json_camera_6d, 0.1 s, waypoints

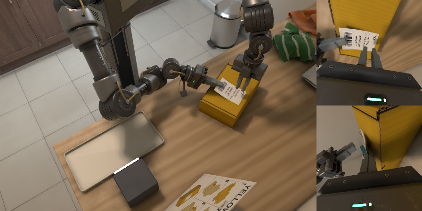R 249 -86 1085, 95 30 10, -21 38 90, 0. L 321 -73 1027, -8 69 72, 82 46 -35, 13. Base. Camera 1825, -5 -55 -83
{"right": {"position": [0.249, -0.086, 1.085], "rotation": [-0.236, 0.872, -0.430, -0.215, 0.385, 0.898], "gripper": 0.000}, "left": {"position": [0.321, -0.073, 1.027], "rotation": [0.572, -0.564, 0.595, 0.817, 0.460, -0.348], "gripper": 0.013}, "base": [0.000, 0.000, 0.000]}

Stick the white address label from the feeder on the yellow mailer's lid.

{"right": {"position": [0.249, -0.084, 1.087], "rotation": [-0.236, 0.872, -0.429, -0.214, 0.384, 0.898], "gripper": 0.002}, "left": {"position": [0.321, -0.073, 1.027], "rotation": [0.565, -0.568, 0.599, 0.821, 0.454, -0.345], "gripper": 0.013}, "base": [0.000, 0.000, 0.000]}
